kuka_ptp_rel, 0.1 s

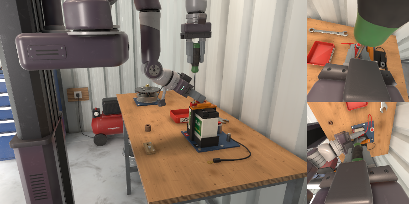R joints -29 20 28 99 -3 32 -57, 396 -13 302, 3 -1 -100, 100 -3 3, 30. L joints -50 34 76 68 52 -57 -2, 421 -14 156, 84 1 -54, 1 -100 -1, 21. Torso joints 879. Base. Camera 63 -733 395, 23 92 -31, 97 -24 -1

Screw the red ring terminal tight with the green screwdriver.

R: PTP_REL {A1 0.20, A2 0.60, A3 -0.17, A4 -0.61, A5 0.02, A6 0.19, A7 -0.22}
R: GRIP(0.0)
